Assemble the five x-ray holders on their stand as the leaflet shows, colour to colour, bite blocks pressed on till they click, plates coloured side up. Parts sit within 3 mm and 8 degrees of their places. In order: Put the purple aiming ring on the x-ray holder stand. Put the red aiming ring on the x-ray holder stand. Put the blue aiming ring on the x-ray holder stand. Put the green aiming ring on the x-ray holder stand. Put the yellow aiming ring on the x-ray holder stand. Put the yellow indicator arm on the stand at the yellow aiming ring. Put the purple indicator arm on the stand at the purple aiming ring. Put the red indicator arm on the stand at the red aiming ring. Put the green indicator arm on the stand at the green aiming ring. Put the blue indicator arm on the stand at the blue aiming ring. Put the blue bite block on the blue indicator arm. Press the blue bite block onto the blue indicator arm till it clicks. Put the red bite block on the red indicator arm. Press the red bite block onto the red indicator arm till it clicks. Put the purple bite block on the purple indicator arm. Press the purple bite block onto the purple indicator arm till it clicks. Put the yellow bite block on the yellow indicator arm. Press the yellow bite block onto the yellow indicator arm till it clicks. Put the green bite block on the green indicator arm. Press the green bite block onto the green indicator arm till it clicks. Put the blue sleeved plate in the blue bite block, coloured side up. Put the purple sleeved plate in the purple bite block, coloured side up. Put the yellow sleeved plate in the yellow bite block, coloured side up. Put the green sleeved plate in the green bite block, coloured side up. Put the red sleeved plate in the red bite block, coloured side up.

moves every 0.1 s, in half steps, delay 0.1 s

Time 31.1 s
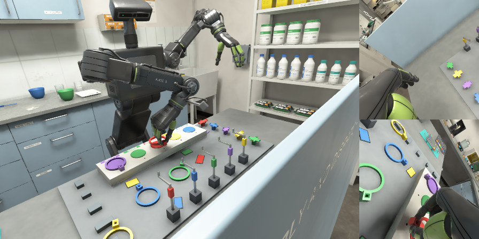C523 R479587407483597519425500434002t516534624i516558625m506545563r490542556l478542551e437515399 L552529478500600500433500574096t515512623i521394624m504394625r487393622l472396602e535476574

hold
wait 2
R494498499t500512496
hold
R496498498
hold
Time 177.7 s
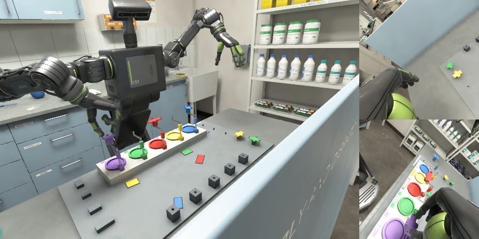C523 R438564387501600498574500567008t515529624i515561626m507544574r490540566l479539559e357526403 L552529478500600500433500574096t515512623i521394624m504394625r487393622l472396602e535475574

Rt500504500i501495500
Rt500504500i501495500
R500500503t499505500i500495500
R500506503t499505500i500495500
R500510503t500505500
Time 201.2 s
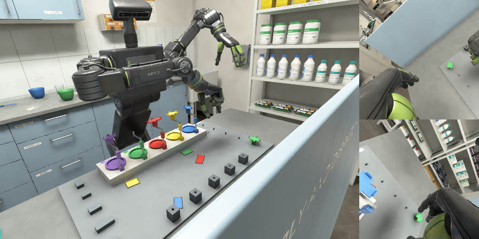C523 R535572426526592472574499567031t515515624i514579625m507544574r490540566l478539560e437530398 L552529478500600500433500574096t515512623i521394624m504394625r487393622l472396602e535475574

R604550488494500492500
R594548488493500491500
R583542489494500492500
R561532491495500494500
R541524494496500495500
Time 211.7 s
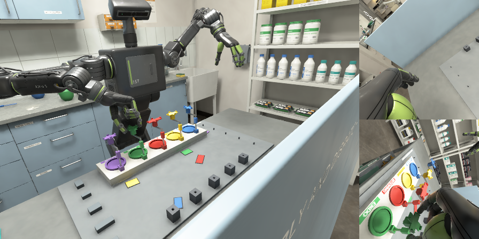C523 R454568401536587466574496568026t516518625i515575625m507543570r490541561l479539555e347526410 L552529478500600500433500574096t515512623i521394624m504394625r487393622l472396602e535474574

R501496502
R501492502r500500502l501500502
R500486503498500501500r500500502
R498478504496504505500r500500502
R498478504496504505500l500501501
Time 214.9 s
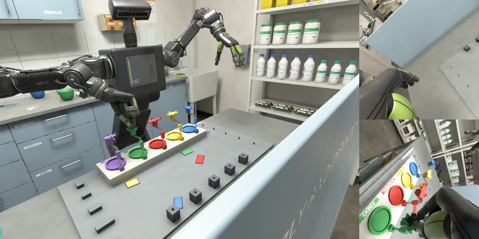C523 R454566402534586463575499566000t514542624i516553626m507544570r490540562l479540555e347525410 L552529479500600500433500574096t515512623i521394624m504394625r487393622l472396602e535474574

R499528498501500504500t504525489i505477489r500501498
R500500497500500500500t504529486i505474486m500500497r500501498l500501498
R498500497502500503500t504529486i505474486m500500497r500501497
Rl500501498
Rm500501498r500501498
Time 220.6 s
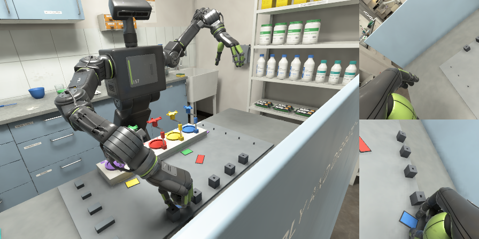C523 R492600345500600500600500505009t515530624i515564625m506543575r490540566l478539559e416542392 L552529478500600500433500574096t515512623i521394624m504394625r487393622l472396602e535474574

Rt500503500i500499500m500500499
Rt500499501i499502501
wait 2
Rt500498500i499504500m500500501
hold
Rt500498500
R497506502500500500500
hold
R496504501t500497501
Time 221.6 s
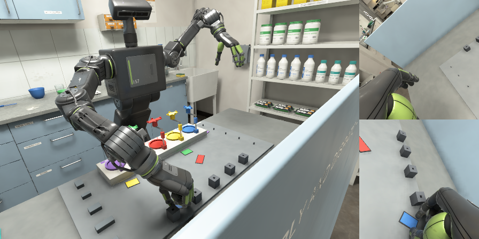C523 R493600345500600500600500505008t515530624i515563625m506543575r490540566l478539559e416542392 L552529478500600500433500574096t515512623i521394624m504394625r487393622l472396602e535474574

Ri499503501
hold
Ri499503501
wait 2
Rt500504500i500496500
Ri501495500
Rt500505500i501494500
Rt500506500i501493500
R494506502t500505500i501492500
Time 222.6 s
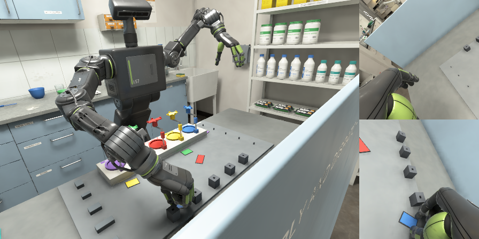C523 R493600345500600500600500506002t515535625i515561627m506543575r490540566l478539559e416542392 L552529478500600500433500574096t515512623i521394624m504394625r487393622l472396602e535474574

Rt500505500i501491499
Rt500502499i501493498
Rt501506497i502490496m500500498r500500499l501500499
Rt501509497i502489496m500500497r500500497l501501497
Rm500500497
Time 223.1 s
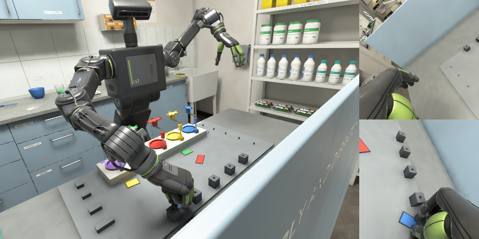C523 R493600345500600499600500505000t515536624i516557626m506543573r490540565l479539558e416542392 L552529478500600500433500574096t515512623i521394624m504394625r487393622l472396602e535474574

Rm500500497r500500497l501500497
Rm500500497r500500497l500500498
Rm500500497l500500498
Rm500500497r500500497l500500498
hold
R494504502m500500497r500501497l500501498
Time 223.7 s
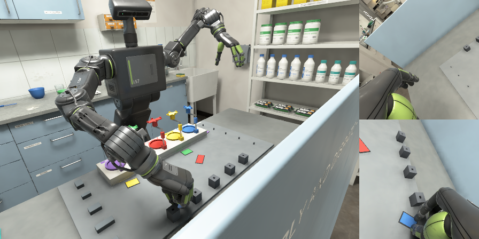C523 R493600345500600499600500505000t515537625i516557626m506544568r490540559l479540553e416542392 L552529478500600500433500574096t515512623i521394624m504394625r487393622l472396602e535474574

R494500502
R494486502m500500497l500501498
R495462504r500501499l500501499
R502434519500496500500
R507420548500490500500m500501498r499501499
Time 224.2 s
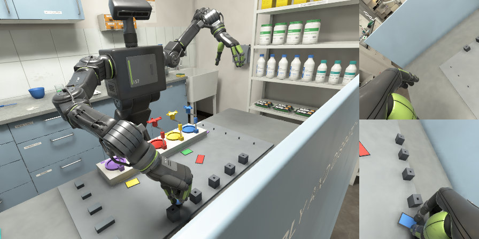C523 R493593346500600500600500507000t515536625i516556626m506544564r490541557l478541551e413539391 L552529478500600500433500574096t515512623i521394624m504394625r487393622l472396602e535474574

R512422577500484500500
R516436599500480500500
R522452610502478499500r500502499e479480496
R523460614503478500500
R522464617503478500500
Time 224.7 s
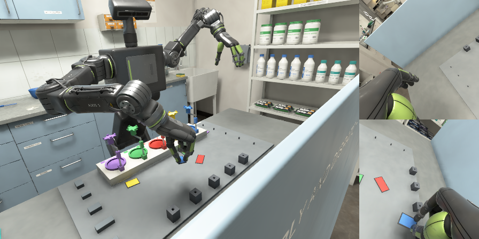C523 R498577372500600500597500524000t515536625i516556626m506545563r490543556l478542551e405533390 L552529478500600500433500574096t515512623i521394624m504394625r487393622l472396602e535474574

R522466617501478502500
R521468615500476500500
R522468617502476499500e523484500
R522468620502476499500
R521470618503476500500
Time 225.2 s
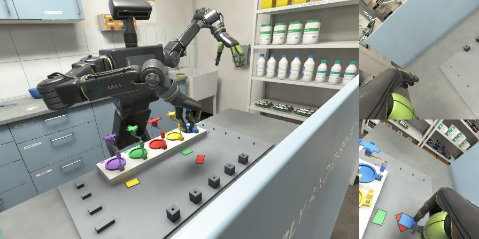C523 R504568403500600500590500545000t515536625i516556626m506545563r490543556l478542551e409530390 L552529478500600500433500574096t515512623i521394624m504394625r487393622l472396602e535474574

R522472617503478500500
R522472617500478500500
R520474611500478500500
R518476605502478499500
R515484585502482499500e548488513
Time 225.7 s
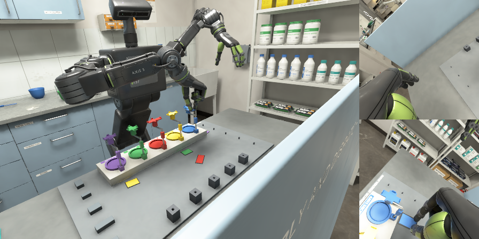C523 R510562434500600500578500562000t515536625i516556626m506545563r490543556l478542551e423528392 L552529478500600500433500574096t515512623i521394624m504394625r487393622l472396602e535474574

R509492564500488500500
R504498538500494500500
R499500516
hold
R497498500502500499500
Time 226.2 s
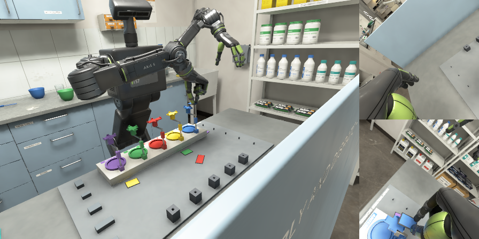C523 R512561443500600500575500567000t515536625i516556626m506545563r490543556l478542551e429526394 L552529478500600500433500574096t515512623i521394624m504394625r487393622l472396602e535474574

R497498500
R491498502500502500500
R482496506500506500500
R476496508499508498500
R475500507499510498500
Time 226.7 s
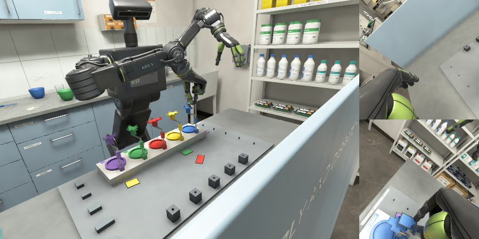C523 R509561444500600500577500564000t515536625i516556626m506545563r490543556l478542551e426526393 L552529478500600500433500574096t515512623i521394624m504394625r487393622l472396602e535474574

R479506506500508500500
R487510503
R496514501
R497514500
R497510500
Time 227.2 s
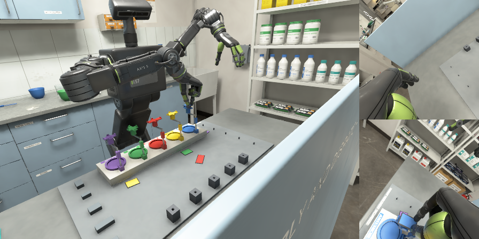C523 R507564445500600500579500561000t515536625i516556626m506545563r490543556l478542551e424527393 L552529478500600500433500574096t515512623i521394624m504394625r487393622l472396602e535474574

R496506501
R496504501
hold
R496498498
R495498496
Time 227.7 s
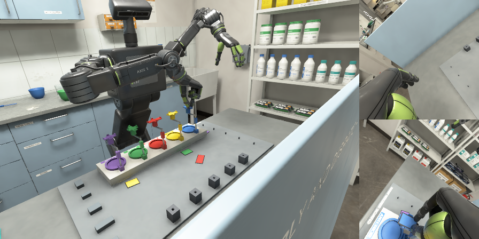C523 R507565444500600500579500561000t515536625i516556626m506545563r490543556l478542551e423528392 L552529478500600500433500574096t515512623i521394624m504394625r487393622l472396602e535474574

R495498496
hold
hold
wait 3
R494498499
hold
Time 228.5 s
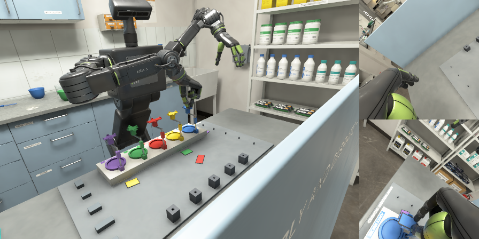C523 R506565444500600500579500561000t515536625i516556626m506545563r490543556l478542551e423528392 L552529478500600500433500574096t515512623i521394624m504394625r487393622l472396602e535474574

hold
hold
Rt501508497i501491497m500500501r500500501
Rt501501498i500499498m500501504r500499502l500500502
Rt500494499i499507499m500499508r500499505l501497505
Rt500492500i499510500m500499509r500498505l500498504
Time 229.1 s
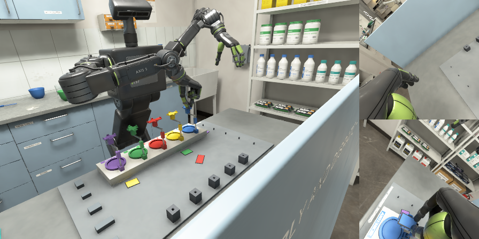C523 R506565444500600500579500561002t515535624i516557625m506545567r490542558l478540554e423528392 L552529478500600500433500574096t515512623i521394624m504394625r487393622l472396602e535474574

Ri499510500
Ri499505500m500499503r500500502l500500502
Rm500500502r500500502
Rm500500501r500500502l501500502
Rr500500502l501500502
Rr500500502
Rl500500502
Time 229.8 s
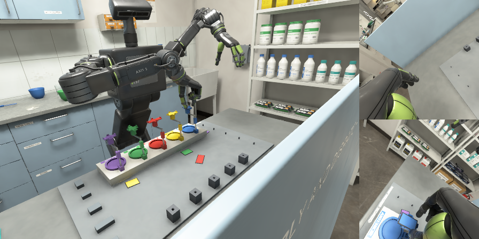C523 R506565444500600500579500561013t515527624i515567625m506544574r490541565l479539559e423528392 L552529478500600500433500574096t515512623i521394624m504394625r487393622l472396602e535474574

Rr500499501l500500501
Rr500499501
R498488501500502500500t500494500i500505500
R498470501500504500500
R505462504499518498500t500496500
R515468509499538498500e510464503
R524484514500556500500e521462507
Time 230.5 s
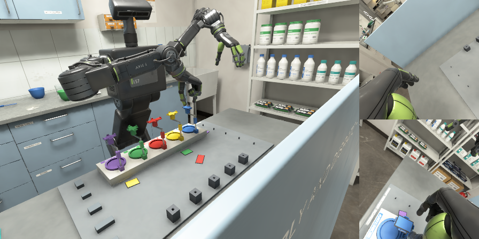C523 R507560444500600500585500553020t515522624i515571625m506544574r490540566l478539560e424523393 L552529478500600500433500574096t515512623i521394624m504394625r487393622l472396602e535474574

R528498516502566499500e534464514
R531510517502570499500e545476519
R531518517502570499500
R528530516500568500500
R527540515499568498500
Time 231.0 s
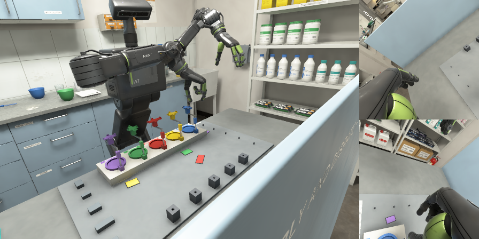C523 R516562448500600500600500495021t515522624i515572625m506544574r490540566l478539560e436517398 L552529478500600500433500574096t515512623i521394624m504394625r487393622l472396602e535474574

R527552515500564497500
R525564513502558499500
R519576511500548500500
R513580507499536498500e543542533
R506574505499522498500e528536524
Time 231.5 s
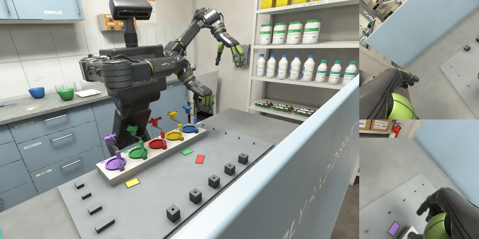C523 R523579452500600500584499446021t515522624i515572625m506544574r490540566l478539560e452526408 L552529478500600500433500574096t515512623i521394624m504394625r487393622l472396602e535474574

R501558502500510500500
R498536501500504500500
R497516500
hold
hold
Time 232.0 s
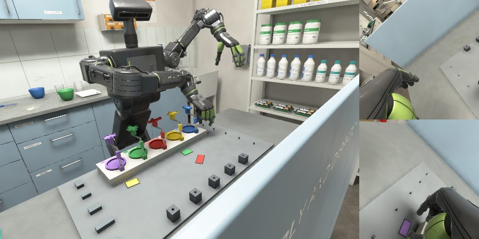C523 R524591452501600499579499439021t515522624i515572625m506544574r490540566l478539560e454531409 L552529478500600500433500574096t515512623i521394624m504394625r487393622l472396602e534475574

hold
R495514504
R495530504501498502500
R497534502
R497528500
R496520501
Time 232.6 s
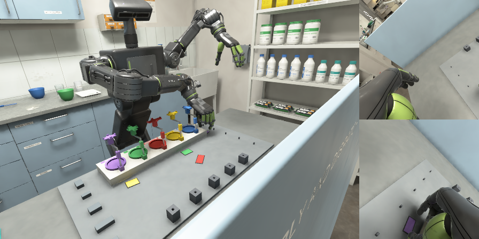C523 R523597453500600500580500440021t515522624i515572625m506544574r490540566l478539560e454535410 L552529478500600500433500574096t515512623i521394624m504394625r487393622l472396602e534475574

R497514502
hold
R497500500
hold
hold
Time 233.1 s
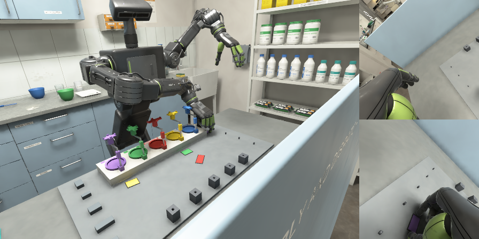C523 R523600453500600500580500440021t515522624i515572625m506544574r490540566l478539560e454537410 L552529478500600500433500574096t515512623i521394624m504394625r487393622l472396602e534475574

hold
R497500500
R498504501
R497506500
Rt501500500
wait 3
Rt501505500i500496500
hold
R496504501i500495500
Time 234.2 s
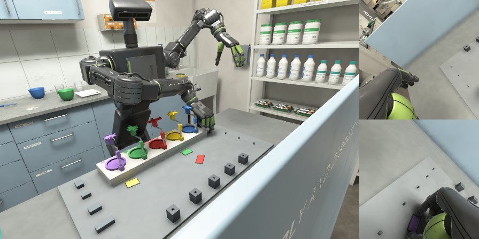C523 R523600453500600500580500440021t514522625i515571625m506544574r490540566l478539560e454537410 L552529478500600500433500574096t515512623i521394624m504394625r487393622l472396602e534475574

Rt501506500i500494500
R497504500t501506500i500494500
Rt501506500i501493500
Rt501507499i501492499
R496504501t500507499i501491499
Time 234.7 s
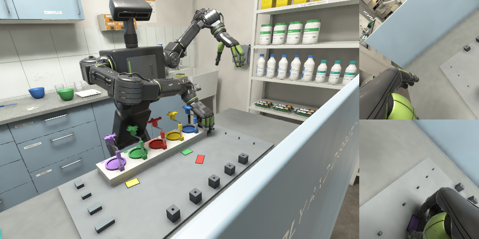C523 R524599452500600500580499440012t515528625i515567626m506544574r490540566l478539560e454537410 L552529478500600500433500574096t515512623i521394624m504394625r487393622l472396602e534475574

Rt500505499i501491499
Rt500501500i501492499
Rt500498500i501492499
Rt500502499i501494498
Rt501507498i502490497m500500498r500500498l500500498
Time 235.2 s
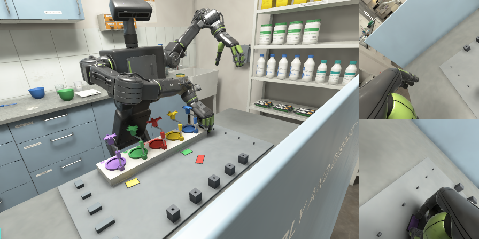C523 R524599452501600499580499440008t515529624i515562626m506544574r490540566l478539560e454537410 L552529478500600500433500574096t515512623i521394624m504394625r487393622l472396602e534475574

R494506502t501509498i502489497m500500497r500500497l501500497
Rm500500497r500500497
Rm500500497r500500497l501501497
Rm500500497r500500497
Rm500500497r500500497l500500498
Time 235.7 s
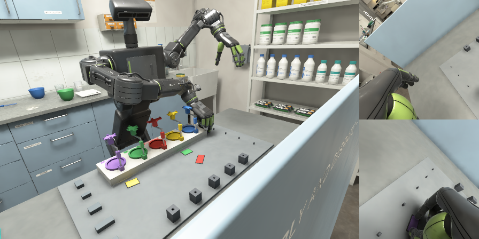C523 R524599452501600499580499440008t515530624i516562626m506544570r490540561l479540555e454537410 L552529478500600500433500574096t515512623i521394624m504394625r487393622l472396602e534475574

Rm500500497r500500497l500500498
hold
R495502504m500500497r500501497l500501498
R495494504
R496476501501498502500m500500497l500501498
R500456497502492499500m500501498r499501499
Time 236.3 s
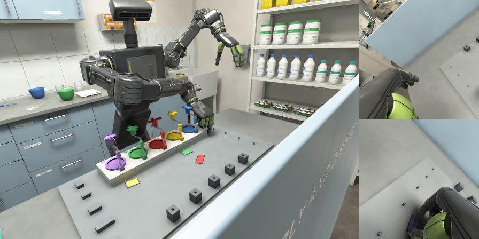C523 R523599453500600500580500440008t515529625i516561626m507544565r490541557l478541552e454536410 L552529478500600500433500574096t515512623i521394624m504394625r487393622l472396602e534475574

R509456485502470499500e478464479
R519468475500448500500
R524484466500434500500m500500499r500502499l500501500
R526498465501428502500
R527502464502426499500
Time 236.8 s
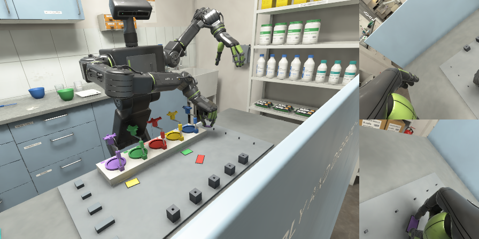C523 R528591447499600500597501476009t515529625i516561626m507545563r490543556l478542551e445529403 L552529478500600500433500574096t515512623i521394624m504394625r487393622l472396602e535474574

R527504466502428499500e488484491
R526502468500434497500e499488498
R525500470500442497500e509508505
R522506473502444499500e513534510
R522508473502442499500
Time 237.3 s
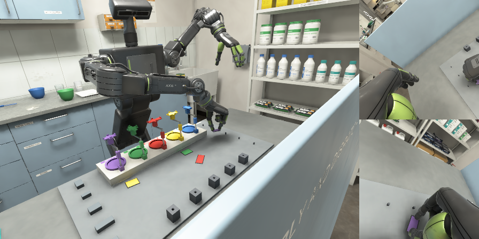C523 R536593439499600500593501536009t515529625i516561626m507545562r490543556l478542551e445530403 L552529478500600500433500574096t515512623i521394624m504394625r487393622l472396602e535474574

R519508475500448497500
R512510483500460497500
R505510491500476497500
hold
hold
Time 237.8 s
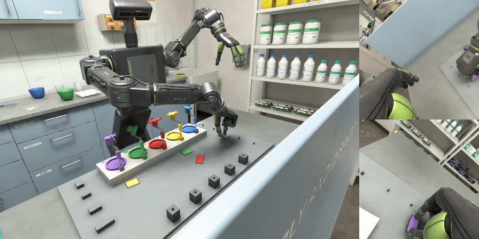C523 R540596434500600502575499566009t515529625i516561626m507545562r490543556l478542551e450539407 L552529478500600500433500574096t515512623i521394624m504394625r487393622l472396602e534474574

hold
R497498500
R500502497
R504506495498504501500
R502510493498506501500
